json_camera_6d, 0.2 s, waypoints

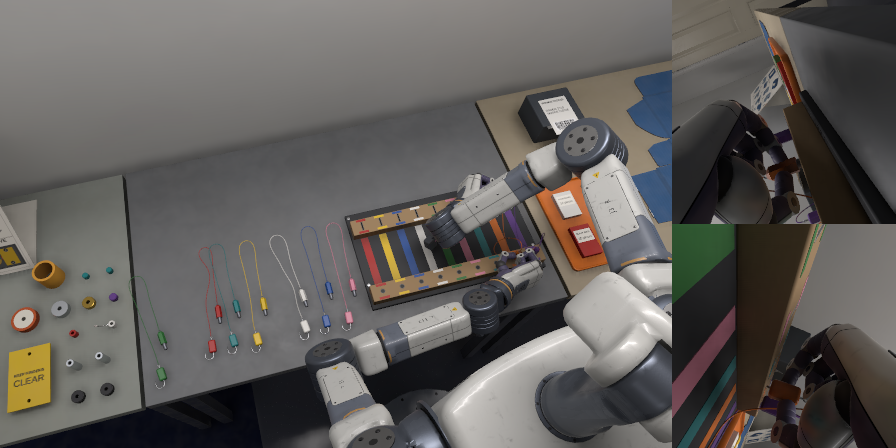R 389 -69 1254, 90 2 43, -21 -85 48, 3, tips 14 34 105, 18 59 108, 7 46 62, -11 43 56, -22 42 51. L 419 64 1185, 10 -68 72, -99 -8 7, 0, tips 17 -37 105, 18 -57 109, 7 -45 63, -10 -43 56, -22 -42 51. Base. Camera 1936, 0 -45 -89
{"right": {"position": [0.389, -0.069, 1.254], "rotation": [-0.380, 0.518, 0.766, -0.207, -0.855, 0.476], "gripper": 0.003, "thumb": [0.014, 0.034, 0.105], "index": [0.018, 0.059, 0.108], "middle": [0.007, 0.046, 0.062], "ring": [-0.011, 0.043, 0.056], "little": [-0.022, 0.042, 0.051]}, "left": {"position": [0.419, 0.064, 1.185], "rotation": [-0.010, 0.726, 0.687, -0.994, -0.079, 0.069], "gripper": 0.000, "thumb": [0.017, -0.037, 0.105], "index": [0.018, -0.057, 0.109], "middle": [0.007, -0.045, 0.063], "ring": [-0.010, -0.043, 0.056], "little": [-0.022, -0.042, 0.051]}, "base": [0.000, 0.000, 0.000]}

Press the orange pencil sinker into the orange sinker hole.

{"right": {"position": [0.391, -0.064, 1.264], "rotation": [-0.373, 0.529, 0.762, -0.208, -0.848, 0.487], "gripper": 0.000, "thumb": [0.021, 0.059, 0.089], "index": [0.024, 0.034, 0.090], "middle": [0.007, 0.046, 0.062], "ring": [-0.011, 0.044, 0.056], "little": [-0.022, 0.042, 0.050]}, "left": {"position": [0.416, 0.068, 1.196], "rotation": [-0.015, 0.733, 0.680, -0.995, -0.078, 0.063], "gripper": 0.000, "thumb": [0.022, -0.061, 0.089], "index": [0.024, -0.033, 0.090], "middle": [0.007, -0.045, 0.063], "ring": [-0.010, -0.043, 0.056], "little": [-0.021, -0.042, 0.051]}, "base": [0.000, 0.000, 0.000]}
